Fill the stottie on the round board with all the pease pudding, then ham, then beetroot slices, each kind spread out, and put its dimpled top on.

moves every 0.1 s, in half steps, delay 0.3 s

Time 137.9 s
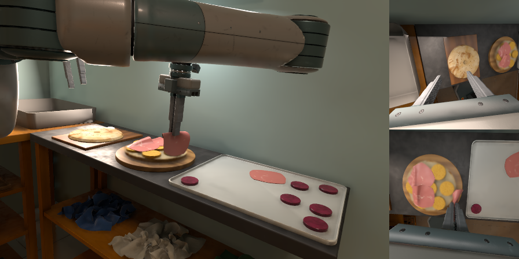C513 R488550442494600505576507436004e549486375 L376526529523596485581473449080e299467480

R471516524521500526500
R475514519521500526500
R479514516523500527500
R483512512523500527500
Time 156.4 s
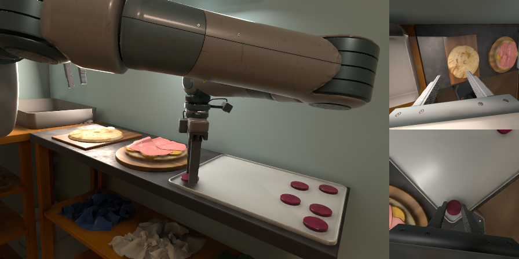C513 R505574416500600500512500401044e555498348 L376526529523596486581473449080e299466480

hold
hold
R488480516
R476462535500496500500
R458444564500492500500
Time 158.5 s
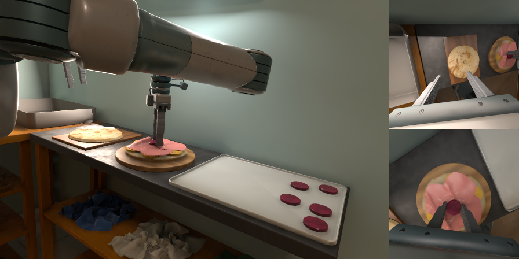C513 R474565466499600500531500405044e533499404 L376526529523596486581473449080e299467479

hold
hold
hold
hold
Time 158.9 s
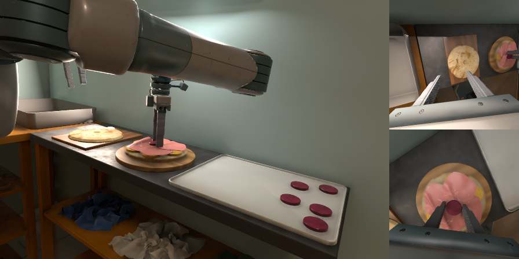C513 R474566466499600500532500405052e533499404 L376526529523596486581473449080e299467479

R502498496
hold
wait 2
R505472494
R518450486
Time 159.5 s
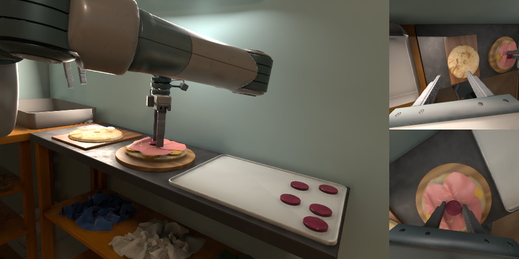C513 R474566466499600500531500405052e533499404 L376526529523596486581473449080e299467479

R549450464501498498500
R581470439500496500505
R606490423500494500500e564484395
R615496418500494500504e563488384
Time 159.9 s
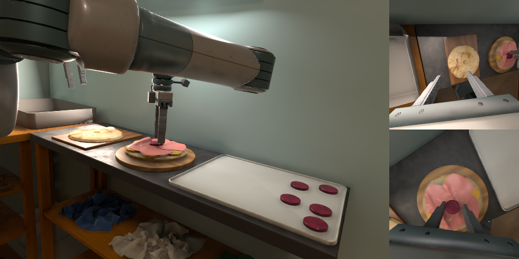C513 R476561464499600500531500405052e534498403 L376526529523596485581473449080e299467479

R616498416498494499500
R614500417498494499500
R614504417
R614506417500496500500
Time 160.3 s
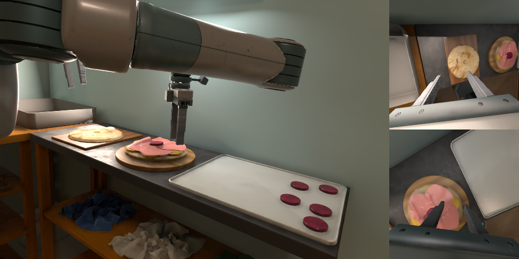C513 R491559454500600501534501406061e544494387 L376526529523596486581473449080e299467479

R614512415500496500500
R614516415500494500500
R614520417498494499500
R613520419
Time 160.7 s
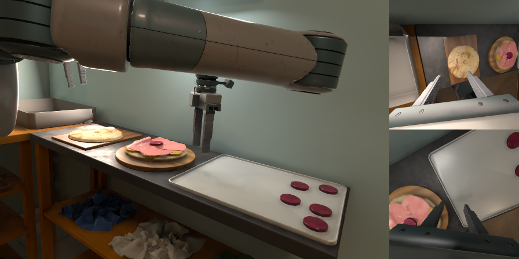C513 R513560438499600500537501407061e552494365 L376526529523596486581473449080e299467480

R611520418498496499500
R611520418501496498500
R611522418501494498500
R613522419501494498500
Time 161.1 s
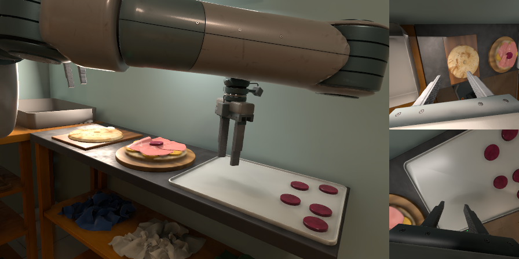C513 R533563424499600500540500408061e555493344 L376525529523596486581473449080e299467480

R611522418
R607520421500496500500
R593516432498496499500
R573512446
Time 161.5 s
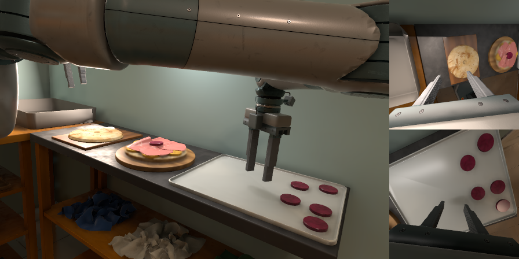C513 R552568410499600500543501410061e554492327 L376525529523596486581473449080e299467480

R543506467499498497500
R519502485
hold
hold
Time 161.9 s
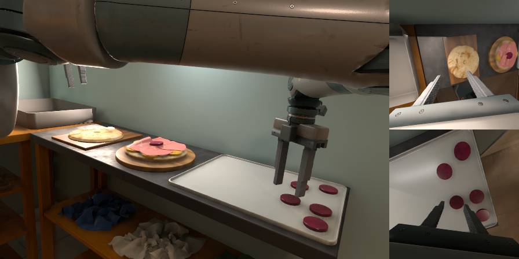C513 R568571399499600500545500411061e553490317 L376525529523596486581473449080e299467480

hold
hold
hold
R496496500
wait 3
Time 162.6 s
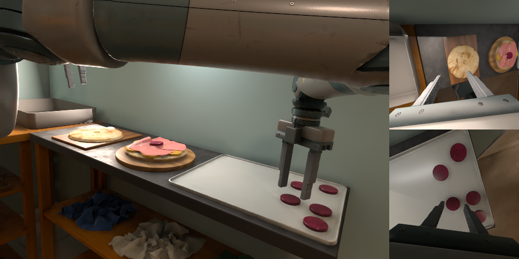C513 R570571398500600500545500411061e553490316 L376525529523596486581473449080e299467480

R497512501
R496524503
R496534503
R497530501
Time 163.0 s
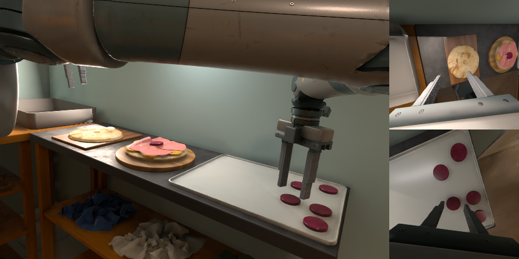C513 R569571398500600500545500411061e553490316 L376525529523596486581473449080e299467480

R497520501
hold
hold
hold
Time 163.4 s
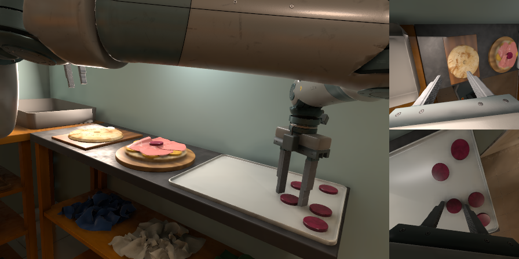C513 R569577399500600500545500411061e553491317 L376525529523596486581473449080e299467480

R498498499500500500484
hold
hold
hold
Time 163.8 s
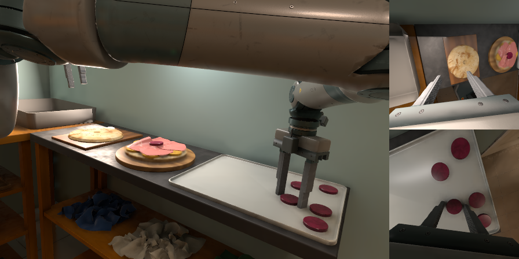C513 R569577399500600500545500411061e553491317 L376525529523596486581473449080e299467480

R498490499
R498476499
R498462499
R496456498
R496464498
hold
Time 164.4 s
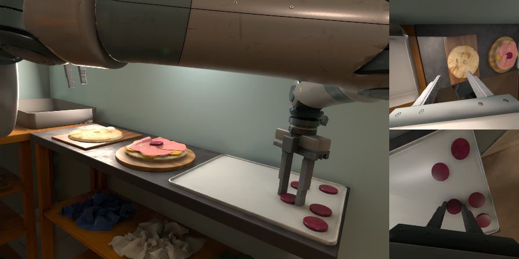C513 R569577399500600500545500411046e553491317 L376525529523596486581473449080e299467480

R499490497
hold
hold
R498498499
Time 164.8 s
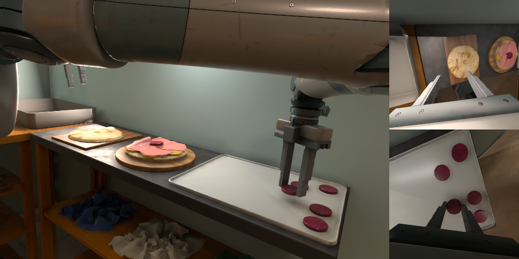C513 R569570399500600500545500411046e553490316 L376525529523596486581473449080e299467480

R486496506
R464492520500498500500
R435486537e508502530
R408480551e510502543
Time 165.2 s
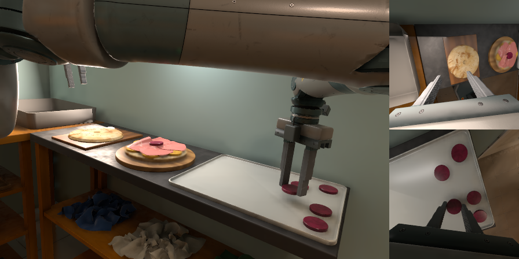C513 R569570399500600500545500411046e553490316 L376525529523596486581473449080e299467480

R392476561500498500500e510502556
R384476564500496500500
R384474566
R382476565
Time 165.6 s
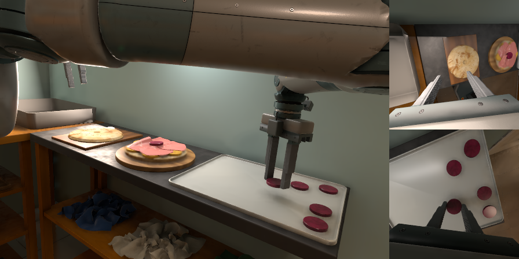C513 R560569404500600500546500411046e553490320 L376525529523596486581473449080e299466480

R384476566502498501500
R384476566502496501500
R384476566e497508607
R382476565499496502500e492500616
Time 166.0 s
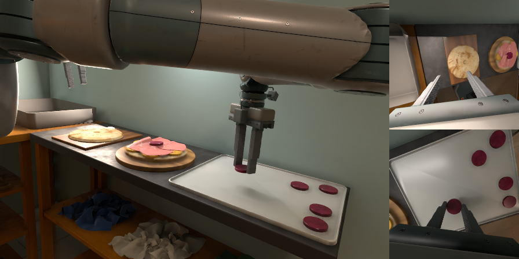C513 R541565416500600500548500412046e555491332 L376526529523596486581473449080e299466480

R382478565e486504620
R382482565499496502500e479504625
R383486568
R384492566502496501500
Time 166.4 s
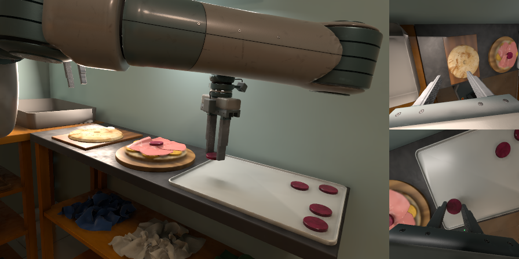C513 R518561429500600500549500413046e555493349 L376526529523596486581473449080e299466480

R384494566
R382496565
R382496565500498500500
R382498565500496500500e434504626
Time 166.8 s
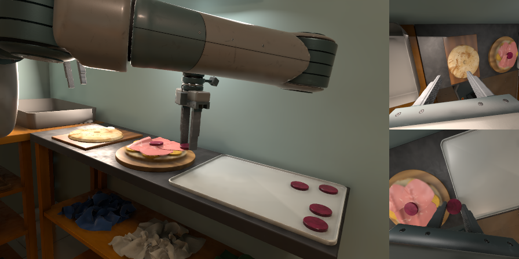C513 R498559440500600500551500414046e551494370 L376526529523596486581473449080e299466480

R384498566e432502618
R384498566502496501500e425502613
R390504562e423506603
R400518556
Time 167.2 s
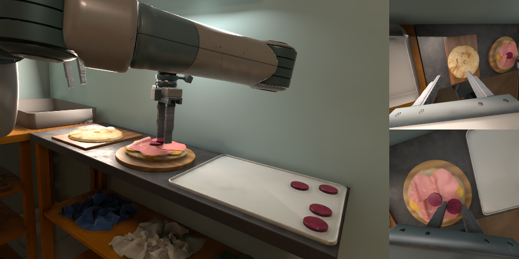C513 R478559452500600499552499415046e542495392 L376526529523596486581473449080e299466480

R425532539502498501500
R458540522
R486536506
R498522499
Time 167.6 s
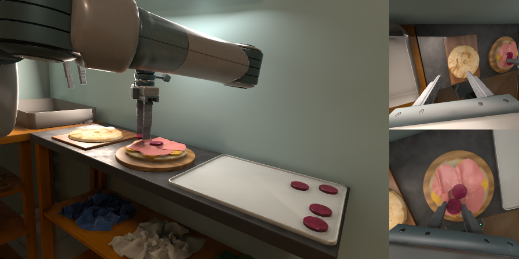C513 R460560463500600500554500416046e529496410 L376526529523596486581473449080e299467480

R501510498500500500507
R501500498500500500500
hold
hold
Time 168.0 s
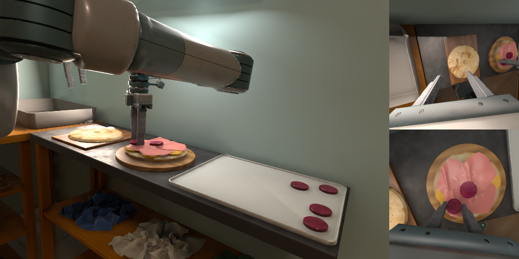C513 R456566465500600500554500416046e525500414 L376526529523596486581473449080e299467479

hold
hold
hold
hold
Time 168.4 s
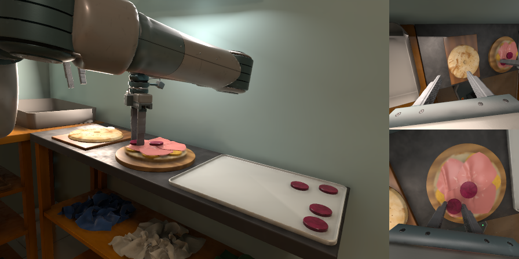C513 R456566465500600500554500416053e524500414 L376526529523596486581473449080e299467479

hold
hold
hold
hold
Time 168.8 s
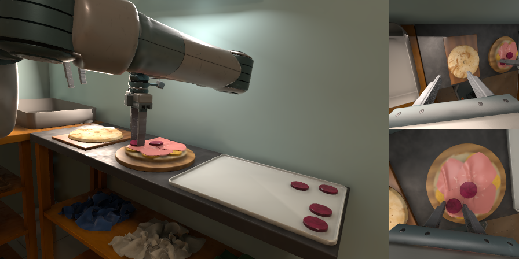C513 R456566465500600500554500416053e524500414 L376526529523596486581473449080e299467479

R504500497
R504500495
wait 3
R504472497
R514450494
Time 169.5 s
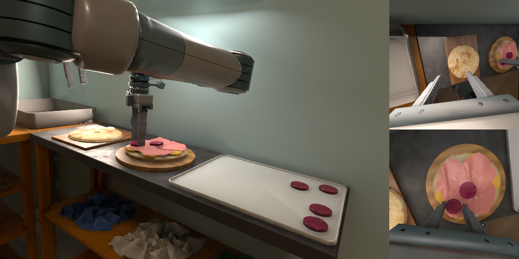C513 R456566465500600500554500416053e525500414 L376526529523596486581473449080e299467479

R549446482
R587466467500502500503
R618484457
R629494454500504500500
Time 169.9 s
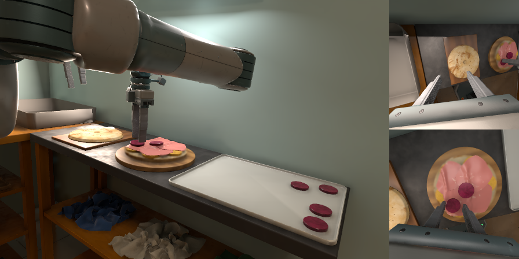C513 R457563464500600500554500416053e525498414 L376526529523596485581473449080e299467479

R629498454
R629498454500504500506
R629498454
R629500454e546492400
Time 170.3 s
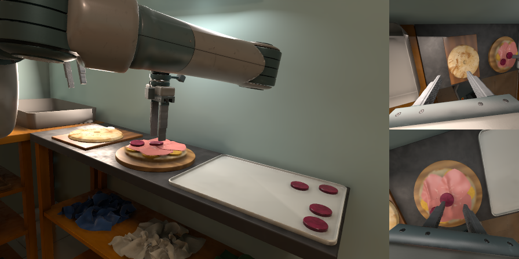C513 R474558459500600500553500415056e536495400 L376526529523596486581473449080e299467479

R629502454498502499500e542488400
R627504453498504499500
R628506456
R626508455501504498500
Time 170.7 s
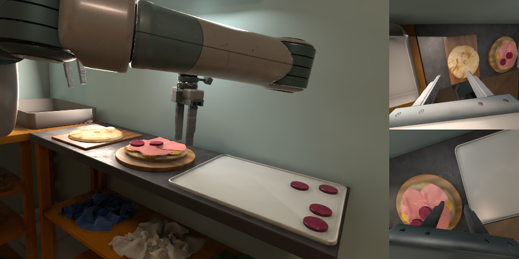C513 R497558451499600500552501414062e547495382 L376526529523596486581473449080e299467479

R628512456
R627516453501504498500
R626520455
R626520455
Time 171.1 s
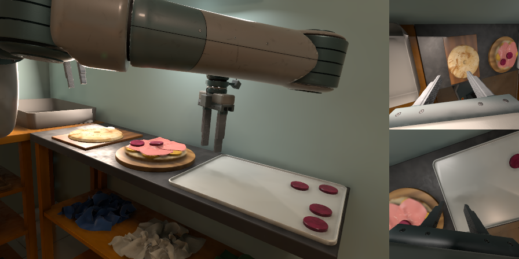C513 R522560442499600500550500413062e552493365 L376526529523596486581473449080e299466480

R626520455500502500500
R626520455500504500500
R626520456e502496463
R624520456499504497500
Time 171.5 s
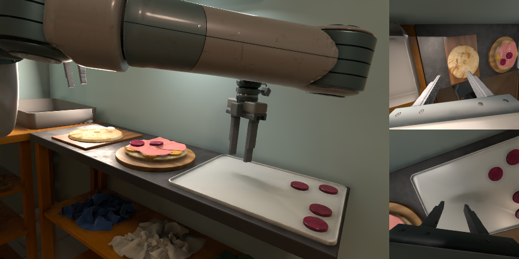C513 R544564435499600500549500413062e555494351 L376525529523596486581473449080e299466480

R626518456
R621518457
R605516462501502498500
R581512470
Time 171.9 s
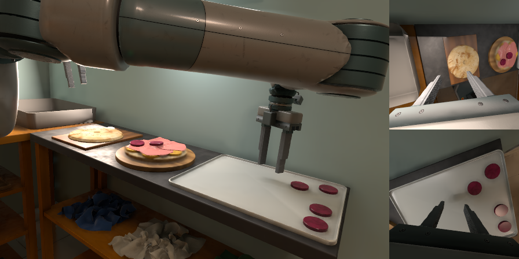C513 R566567428499600500547501412062e555493343 L376525529523596486581473449080e299466480

R547506481501502498500
hold
hold
R498496499
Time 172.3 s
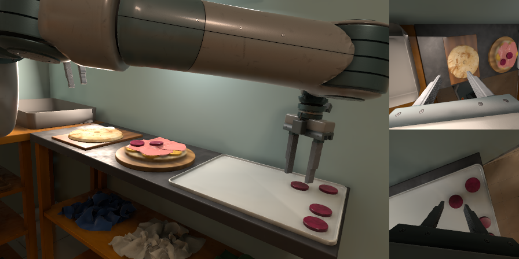C513 R583571421499600500546501411062e555494341 L376525529523596486581473449080e299466480

hold
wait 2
R496496500
R495496502
R495496502
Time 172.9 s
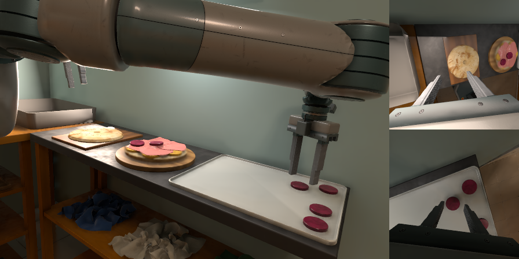C513 R585571421499600500546500411062e555494341 L376525529523596486581473449080e299466480

hold
hold
hold
R497512501
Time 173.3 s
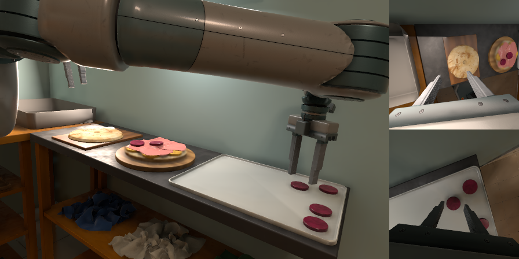C513 R585571421499600500546500411062e555494341 L376525529523596486581473449080e299466480

R496526503
R496536503
R499532502
R498520499
hold
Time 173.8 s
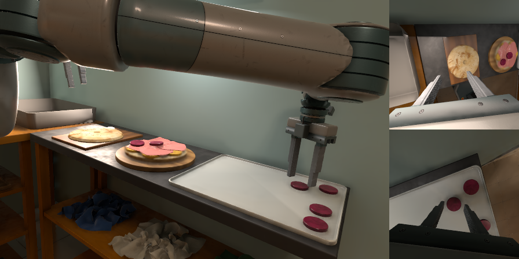C513 R584574422499600500546500411062e555495342 L376525529523596486581473449080e299466480

hold
hold
R498498499501500498484
hold
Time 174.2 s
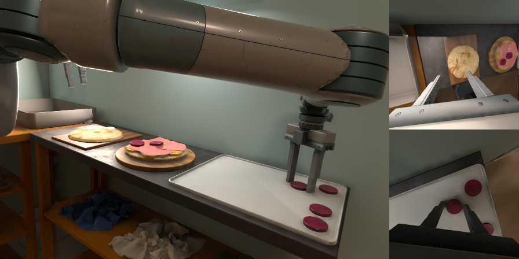C513 R584577422499600500546500411062e555496343 L376525529523596486581473449080e299466480

hold
R499496497500500500497
hold
hold
R498494499
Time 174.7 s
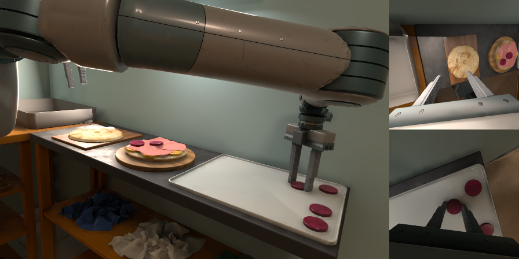C513 R584577422500600500546500411046e555496342 L376525529523596486581473449080e299466480

R498482499
R498468499
R498460499
R496460498
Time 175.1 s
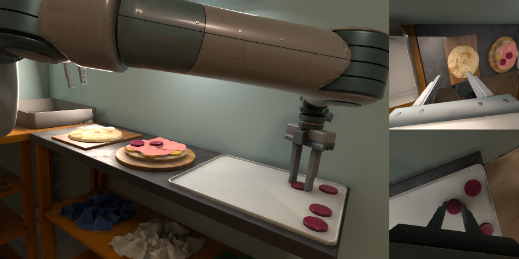C513 R584577422500600500546500411044e555496342 L376525529523596486581473449080e299466480

R496472498
hold
R498494499
hold
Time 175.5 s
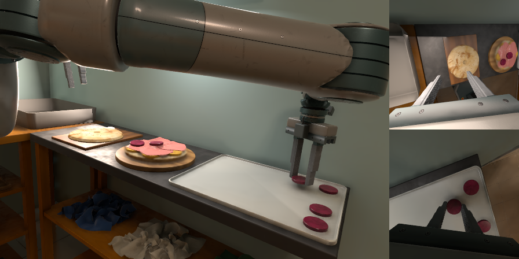C513 R584572422500600500546500411044e555495342 L376525529523596486581473449080e299466480

hold
R474492512500498500500
R448488524500494500500
R416482541500490500500e499496524
R396478550500488500500e499492533
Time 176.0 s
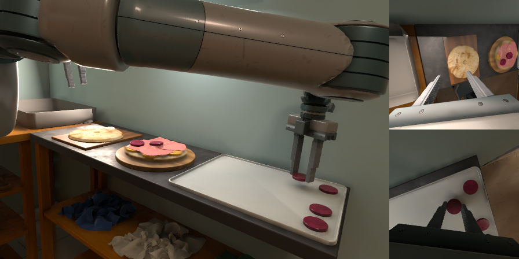C513 R584570422500600500546500411044e555494342 L376525529523596486581473449080e299466480

R382476556500488500500
R378476559500488500500
R378476559500488500500
R378478559499486502500
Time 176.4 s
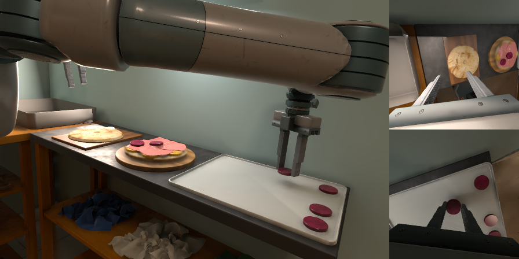C513 R573568428500600500550500413044e555494344 L376525529523596486581473449080e299466480

R378478559499486502500
R378476559499486502500
R378476559502486501500
R378476559502486501500e480496586
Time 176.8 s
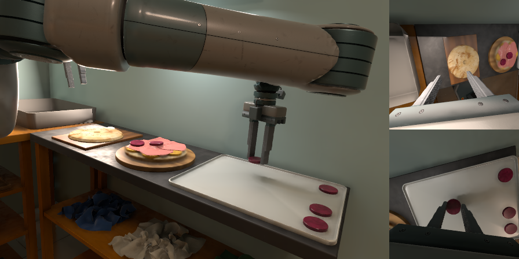C513 R552565438501600500556500417044e554493352 L376525529523596486581473449080e299466480

R378480559502486501500
R378482559499488502500
R378486559499488502500
R378490559500488500500
